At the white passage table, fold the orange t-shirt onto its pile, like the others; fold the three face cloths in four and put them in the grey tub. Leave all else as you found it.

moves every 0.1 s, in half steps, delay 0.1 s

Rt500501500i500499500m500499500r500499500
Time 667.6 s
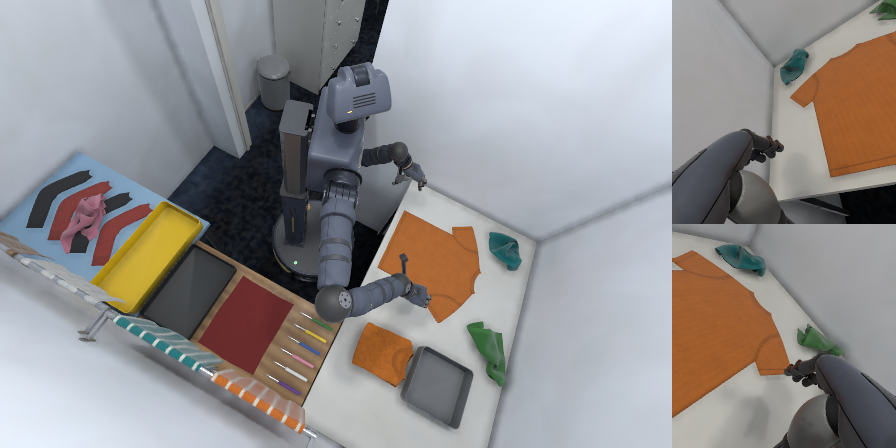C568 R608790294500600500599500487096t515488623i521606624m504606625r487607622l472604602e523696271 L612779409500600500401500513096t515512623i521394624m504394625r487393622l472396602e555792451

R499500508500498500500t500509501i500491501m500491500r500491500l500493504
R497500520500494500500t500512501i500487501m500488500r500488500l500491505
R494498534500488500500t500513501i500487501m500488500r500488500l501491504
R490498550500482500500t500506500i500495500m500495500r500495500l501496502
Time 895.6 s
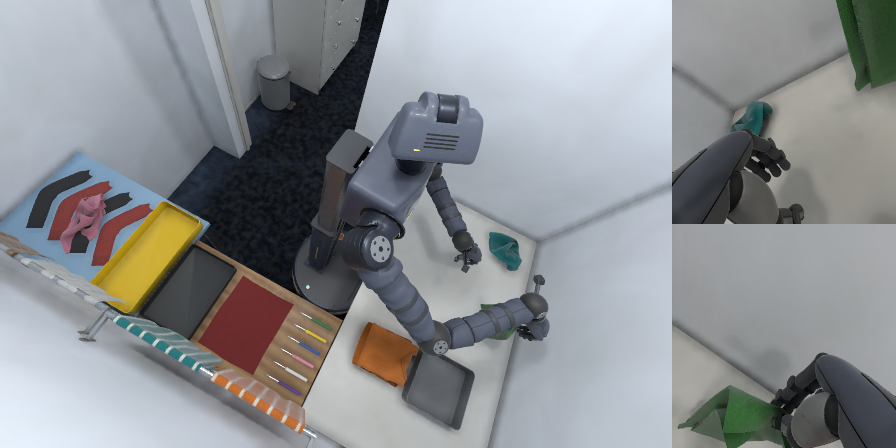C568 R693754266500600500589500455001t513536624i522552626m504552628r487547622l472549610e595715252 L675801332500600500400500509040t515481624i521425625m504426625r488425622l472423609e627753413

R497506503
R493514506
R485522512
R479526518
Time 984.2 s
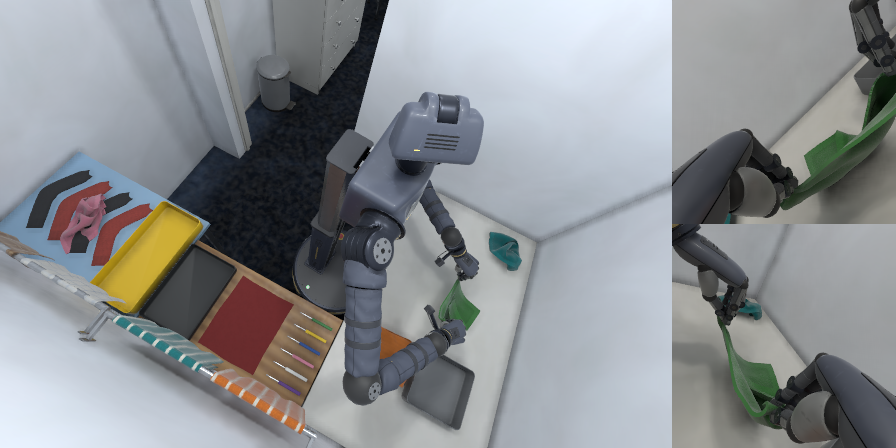C568 R639783266517597519596480519000t516540625i522553626m504549626r488547622l472549609e542707225 L663787313520596482427527563000t514454622i522451625m503452626r488453622l472451609e612756413

R477464515510520495500 L483454528497500497500e496494528
R479464518512518496500 L481456527497498497500e494494528
R478464520512516496500 L481458527497498497500
R475464521511516493500 L479458528497498497500
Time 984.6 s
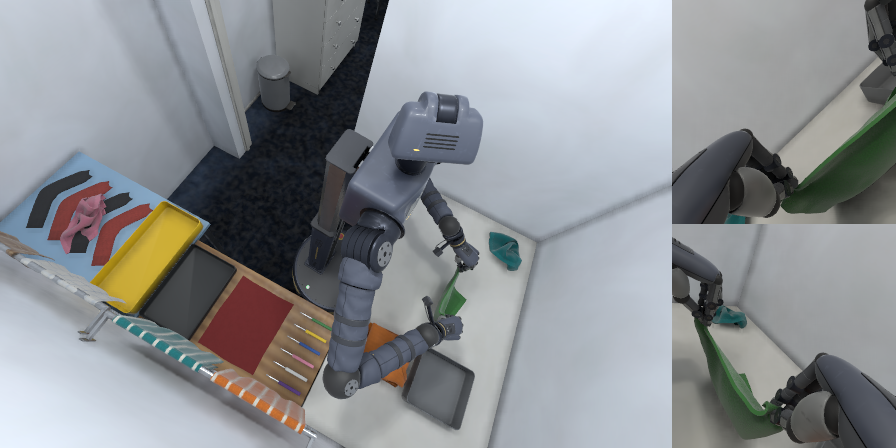C568 R634774270523594525597476503000t516540625i522553626m504549626r488547622l473549609e530711227 L659777319523595480427530562000t514454622i522451625m503452626r488453622l472451609e610755419

R473464522511516493500 L477458528497498497500
R473464522510516495500 L475458527497498497500
R472466524510516495500 L475458527
R472466524511516493500 L477458528500498496500
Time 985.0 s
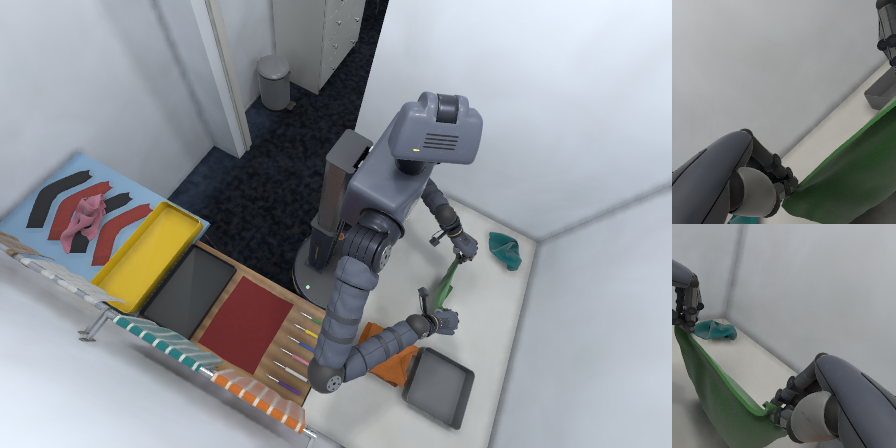C568 R628766275530591529595472489000t516540625i522553626m504549626r488547622l473549609e521713230 L653767325525594478427534560000t514454622i522451625m503452626r488453622l472451609e606754425

R475466523511516493500 L478462526498498495500
R475468521510514495500 L476466523
R479474518508510496500 L480472518498500499500
R484482513505508498500 L486480514499500497500
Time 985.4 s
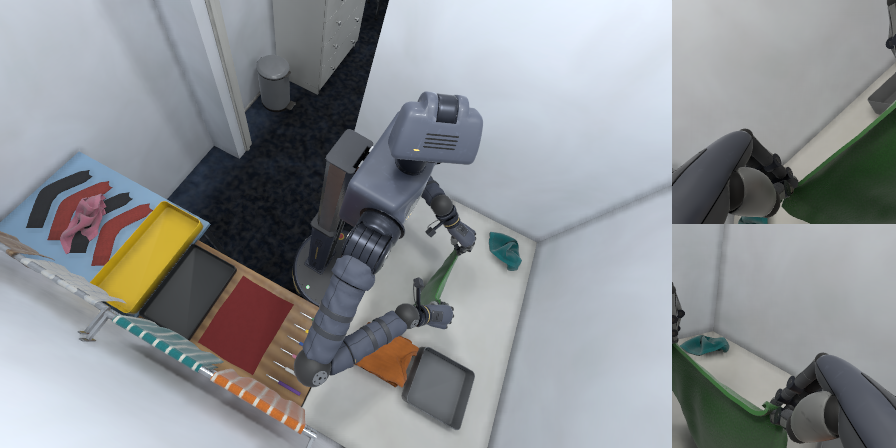C568 R623759280537587532592469476000t516540625i522553626m504549626r488547622l473549609e512713234 L648759330528593477428536559000t514453622i522451625m503452626r488453622l472451609e602753429

R491490507504506500500 L491486507
hold
R500498500
hold
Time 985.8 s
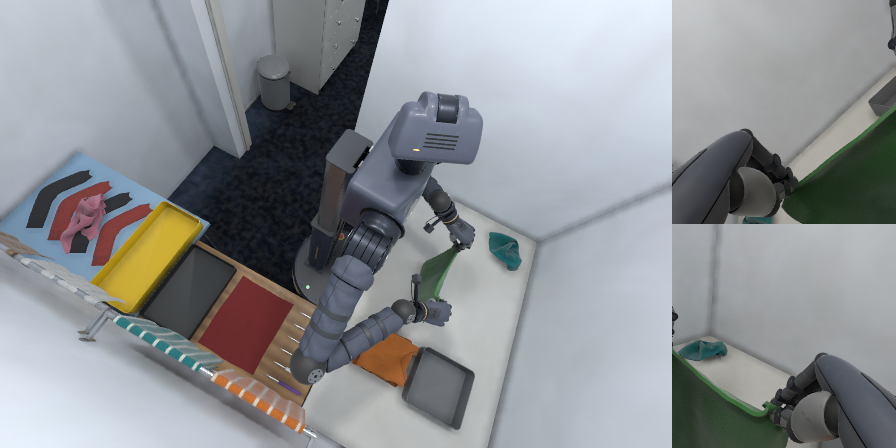C568 R621757281539586533591469472000t516540625i522553626m504549627r488547622l473549609e509713235 L647756332529593477428537559000t514453622i522451625m503452626r488453622l472451609e601752431

hold
L499500502
hold
hold
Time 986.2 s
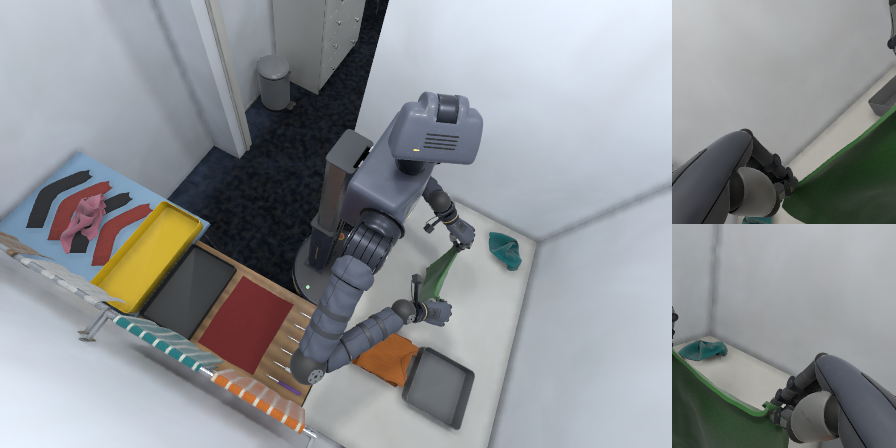C568 R621756281539586533591470472000t516540625i522553626m504549627r488547622l473549609e509713235 L647756332529593477428537559000t514453622i522451625m503452626r488453622l472451609e601752431

hold
hold
hold
hold
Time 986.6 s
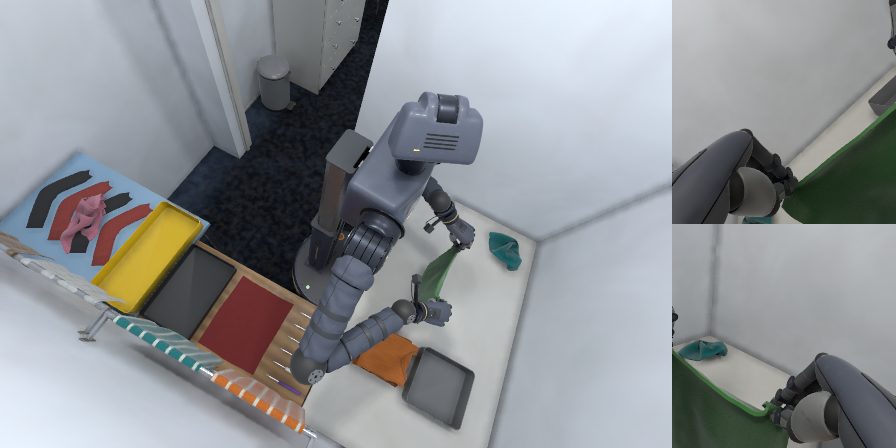C568 R621756281539586533591470472000t516540625i522553626m504549627r488547622l473549609e509713235 L647756332529593477428537559000t514453622i522451625m503452626r488453622l472451609e600752431

hold
hold
hold
hold
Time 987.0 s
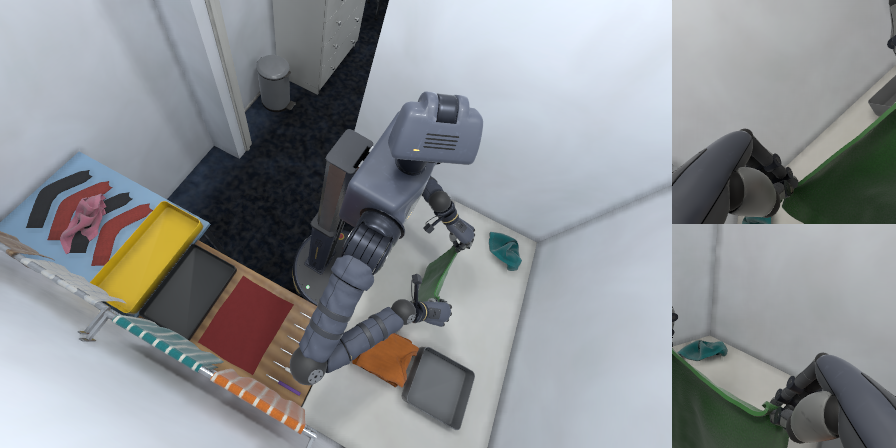C568 R621756281539586533591469472000t516540625i522553626m504549627r488547622l473549609e509713235 L647756332529593477428537559000t514453622i522451625m503452626r488453622l472451609e600752431

hold
hold
hold
hold
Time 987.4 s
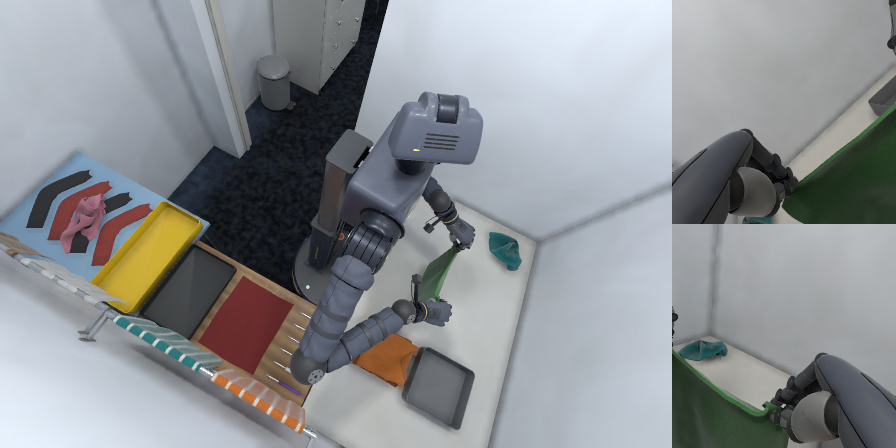C568 R621756281539586533591469472000t516540625i522553626m504549627r488547622l473549609e509713235 L647756332529593477428537559000t514453622i522451625m503452626r488453622l472451609e601752431

hold
hold
hold
hold
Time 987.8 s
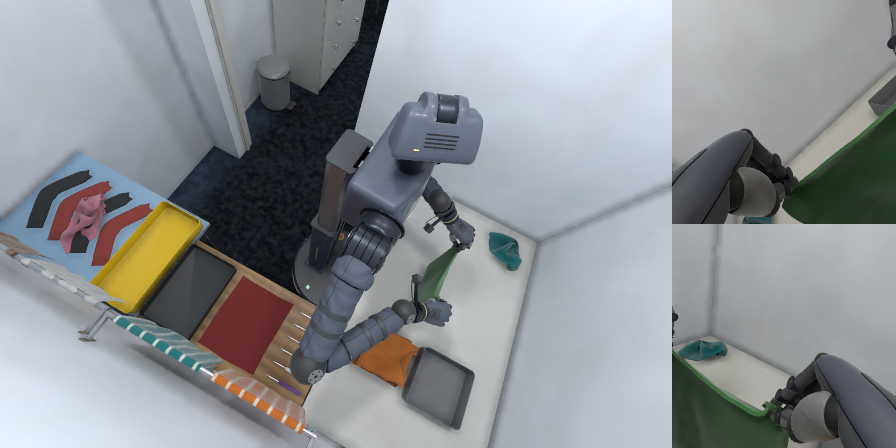C568 R621756281539586533591470472000t516540625i522553626m504549627r488547622l473549609e509713235 L647756332529593477428537559000t514453622i522451625m503452626r488453622l472451609e601752431

hold
hold
hold
hold
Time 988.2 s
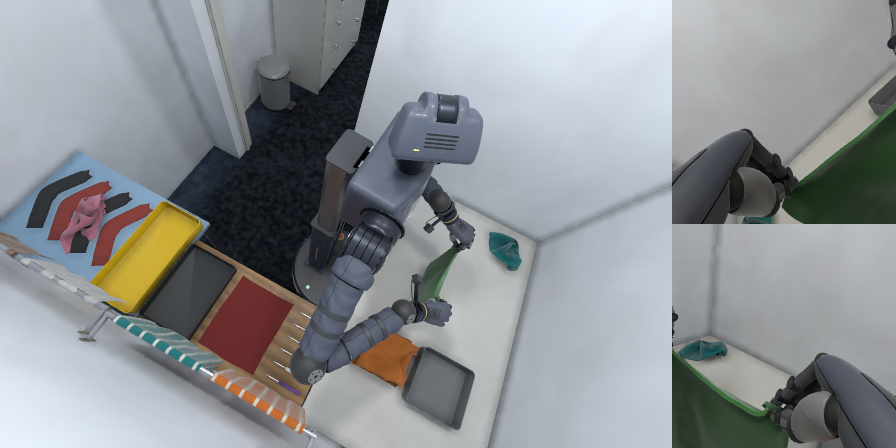C568 R621756281539586533591470472000t516540625i522553626m504549627r488547622l473549609e509713235 L647756332529593477428537559000t514453622i522451625m503452626r488453622l472451609e601752431

hold
hold
hold
hold
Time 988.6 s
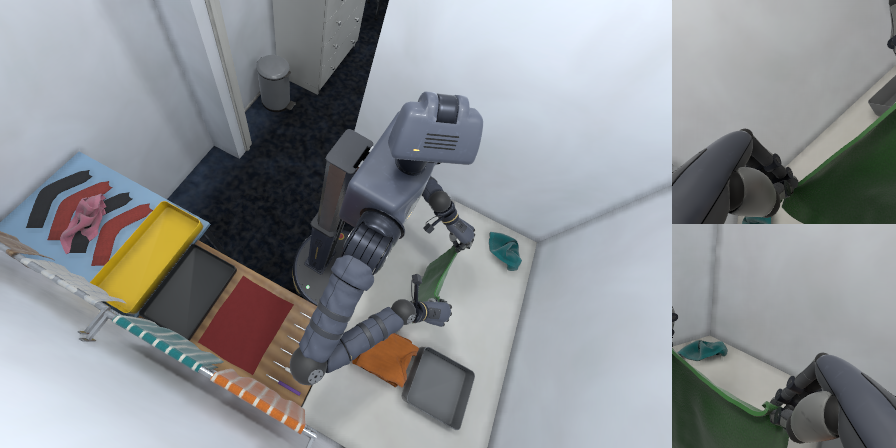C568 R621756281539586533591470472000t516540625i522553626m504549627r488547622l473549609e509713235 L647756332529593477428537559000t514453622i522451625m503452626r488453622l472451609e601752431

hold
hold
R504506500 L505500498
R510512495 L510500495
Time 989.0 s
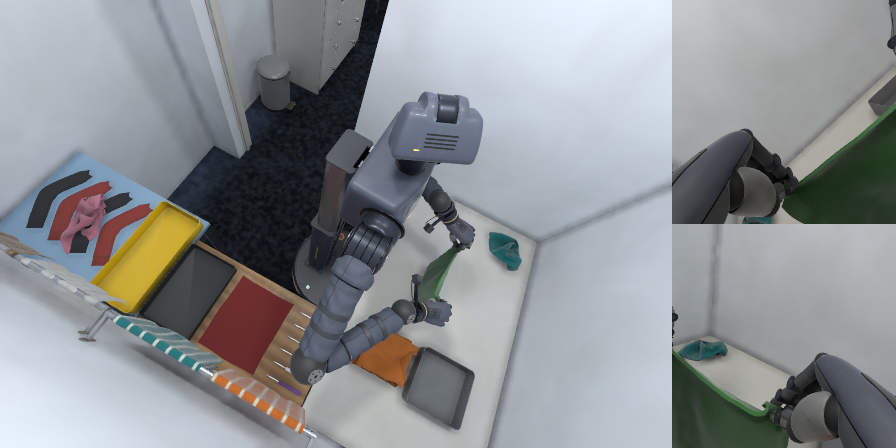C568 R621757281539586533591469472000t516540625i522553626m504549627r488547622l473549609e509713235 L647756332529593477428537559000t514453622i522451625m503452626r488453622l472451609e601752431

R516518491 L516502491501500503500
R523522489 L524502487
R528528487501500503500 L529504485501498503500e530504481
R532530484 L532506484501498503500e534504478
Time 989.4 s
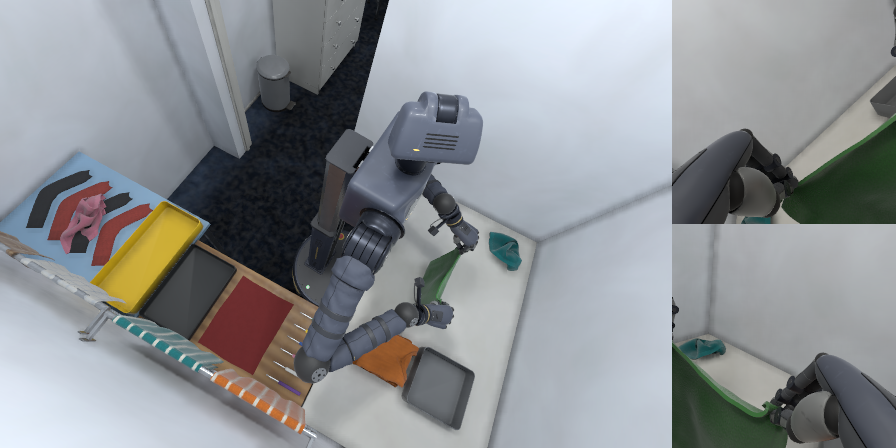C568 R625761279539586533591470472000t516540625i522553626m504549627r488547622l473549609e512716236 L651757330528593477428536559000t514453622i522451625m503452626r488453622l472451609e604753428

R532530482499500502500 L533508485503500503500e530504477
R532528482499500502500 L534510483503500503500
R532528482501502503500 L532516482503500503500
R534528483501502503500 L534522483503500503500
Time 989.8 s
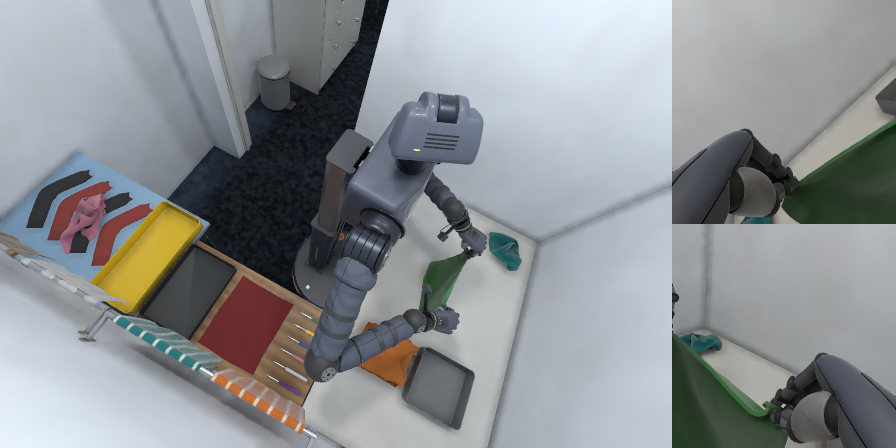C568 R633768276537587533592471472000t516540625i522553626m504549626r488547622l473549609e518720236 L658759326526594480426533559000t514453622i522451625m503452626r488453622l472451609e610754423

R534526483501500503500 L534526483503500503500
R534526483 L534530483
R534524483499500502500 L534530483501500503500
R532524484e536502494 L533530485501500503500
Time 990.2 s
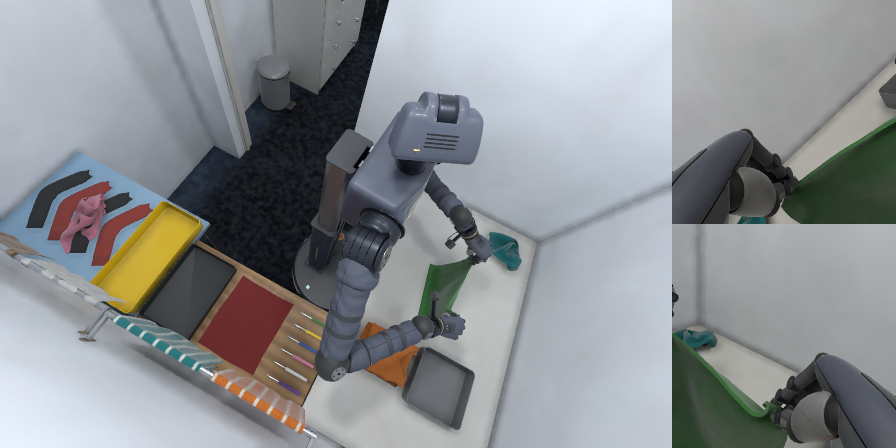C568 R640774272535587534592473472000t516540625i522553626m504549626r488547622l473549609e525723236 L666766322523595482426530560000t514453622i522451625m503452626r488453622l472451609e615754419

R532526484501500503500e536502494 L532530484501500503500
R532526482 L532530484503500503500
R532528484501500503500 L532530484503500503500
R532528484500502504500 L532532484503500503500
